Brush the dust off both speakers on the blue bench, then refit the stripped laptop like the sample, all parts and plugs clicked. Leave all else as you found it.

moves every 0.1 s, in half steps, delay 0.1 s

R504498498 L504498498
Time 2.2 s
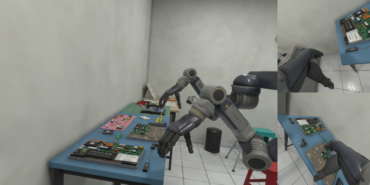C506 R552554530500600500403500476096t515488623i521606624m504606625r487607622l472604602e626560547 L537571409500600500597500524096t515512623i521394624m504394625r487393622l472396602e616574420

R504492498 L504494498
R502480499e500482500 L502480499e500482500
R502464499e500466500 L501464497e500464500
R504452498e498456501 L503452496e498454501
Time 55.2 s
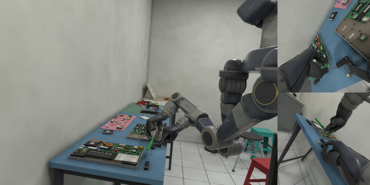C506 R547605510467593482419462455000t533578595i528604623m505540564r490537559l478537554e615587469 L523586486494595468599501483006t516465624i526445625m506442625r490457556l478458551e580562428

R503426496i500508498 L503450496
R501446497i500509498 L503474496
R501468497i500506498
R501486497i500503499
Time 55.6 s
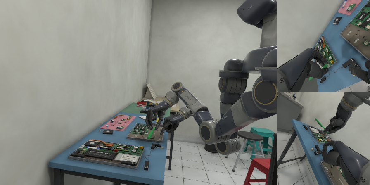C506 R547591510468593482419463454000t533578595i528607622m505540564r490537559l478537554e616587476 L524574486494595468599501484006t516465624i526445625m506442625r490457556l478458551e579558431

R501496497
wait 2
Rt500499502m500500501
Rt498485516i499499501m500498512
Rt494457529i497497502m500509538r500501501l501500501
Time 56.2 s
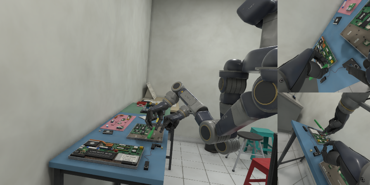C506 R547589510468593482419463454000t533577595i528610621m505540564r490537559l478537554e617587477 L524574486494595468599501484006t516465624i526445625m506442625r490457556l478458551e579558431

Rt489430528i496496503m500541557r500501503l501500502
Rt485428513i496497502m502564546r500502506l501501504 L501498497
Rt487450500i498498501m503550523
Rt492475495m499532502
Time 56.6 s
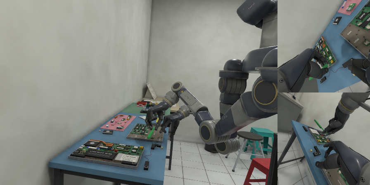C506 R547589510468593482419463454063t523513628i525607624m507574623r490538562l479538557e617587477 L524574486494595468599501483006t516465624i526445625m506442625r490457556l478458551e579558431

hold
Rt499496499m499507499r500501501l500501501
R498486492493502499500t500510501i500494500m500492500 L500484491506500499500
R486456476477506498500t500517501i500489500m500487500 L495448476520500495500e504506496
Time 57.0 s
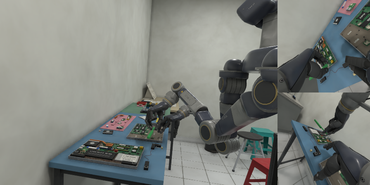C506 R547589510468593481419463455096t515488623i524603625m506606625r490540565l478539559e617587478 L524574486494595469599501483006t516465624i526445625m506442625r490457556l478458551e579558430

R472432458462510497500t500515501i500489500m500488500 L491418460532498493500
R466426446452514493500t500512500i500490500m500488500 L490404449541498493500
R462434438444514490500t500513500i500488500m500488500 L486406442548498489500
R458450434438514489500t500514500i500489500m500488500 L484424437554498486500
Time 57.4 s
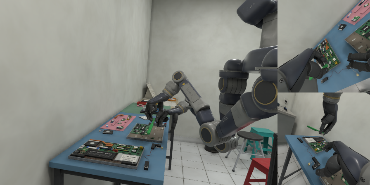C506 R541576502469587461415457471070t515505624i523591626m506591625r490540566l478539559e617587482 L522559479498599490599500484006t516465624i526445625m506442625r490457556l478458551e579559429

R454464431435514486500t500512500i500489500m500488500 L482442433558498486500
R453472430433514482500t500510500i500488500m500488500 L482454429561498487500t507466484
R453474430434510480500t500501500i500495500m500495500 L484460428563498486500
R454476427436508479500t500503499i500497499m500498499 L484462428563498484500
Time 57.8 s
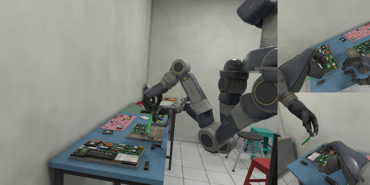C506 R531567485473563427408461501040t515521625i523576626m506575625r490540566l478539559e616587480 L518545467507594534599498485006t516465624i526445625m506442625r490457556l478458551e577562426

R454476427435506477500t500503500i500496500m500495500 L482464429563498484500
R454476427435504477500i500495500m500495500 L483466430563498484500e495500498
R457480428442500478500 L484468432562498485500e496494504
R463488431453498481500t500504499i500498499 L484468437558498486500
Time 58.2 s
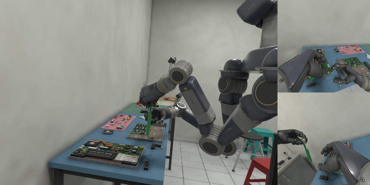C506 R520559466478520404403487519029t515524624i523569625m506569625r490540566l478539559e618587475 L514535451516561578599493484006t517465624i526445625m506442625r490457556l478458551e576563425

R472500440466498486500t500501500i500499500 L486474446552500487500
R483510448480500492500 L493482463536500491500
R491516460 L496488479520500495500
R496512475 L500494491508500498500
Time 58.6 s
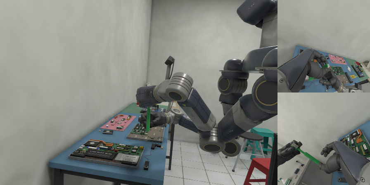C506 R514559454481500402402500519027t515526624i523568625m506569625r490540566l478539559e619587472 L512529442519531593598491483006t517465624i526445625m506443625r490457556l478458551e574562426

R500506487
R501502493 L503500501500500500500
hold
R502500499
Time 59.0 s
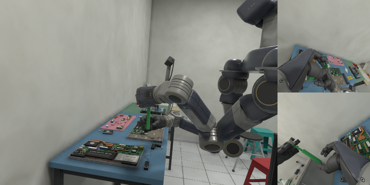C506 R514561451480500402402500520027t515526624i523568625m506569625r490540566l478539559e620587472 L512529441519529594598491482006t517465624i526445625m506443625r490457556l478458551e574562426

R502500499
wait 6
R502488499505488493500
R501478502513476487500e464500610
R501474502516470483500 L503500501
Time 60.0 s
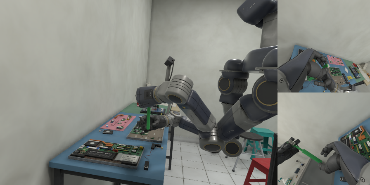C506 R514560451484503401401502516027t515526624i523568625m506569625r490540566l478539559e618587476 L512529441519529594598491482006t517465624i526445625m506443625r490457556l478458551e574562426

R501478502513470482500 Lt505466484m499513494
R502484490508478489500
R503492483504490496500 L503498496
R506496481502496499500 Lm500514493
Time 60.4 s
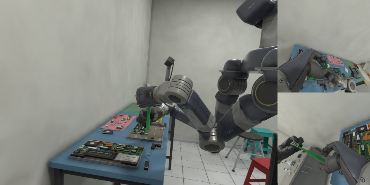C506 R515556451506513401401513496027t515526624i523568625m506569625r490540566l478539559e607583500 L512529442519529594598491483006t516465624i526445625m506442625r490457556l478458551e574562426

R504498485
R503500492
Lm498512494
R502500499
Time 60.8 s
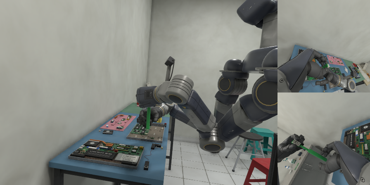C506 R515556448507514401401513495027t515526624i523568625m506569625r490540566l478539559e607583500 L512529441519529594598491482006t516465624i526445625m508443625r490457556l478458551e574562426

hold
Rt500504500i500496500m500496500
Rt500505500i500495500
Rt500505500i500495500m500495500
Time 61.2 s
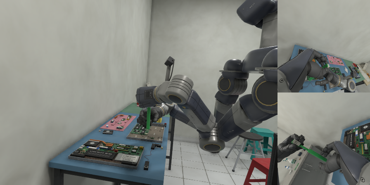C506 R515556448507514401401513495024t515527624i524566626m506567625r490540566l478539559e607583500 L512529441519529594598491482006t516465624i526445625m507442625r490457556l478458551e574562426

Rt500505500i500494500m500495500
Rt500504500i500494500m500495500
Rt500504500i500500499m500495500
Rt500504500i500502499m500495500
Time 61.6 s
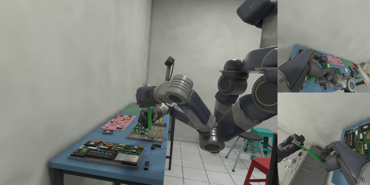C506 R515556448507514401401513495011t515534624i524560626m506560625r490540566l478539559e607583500 L512529441519529594598491482006t517465624i526444625m507443625r490457556l478458551e574562426

Rt500505500i500502500m500495500
Rt500505500m501500500
Rt500505500i500501500m500501500
Rt500505500
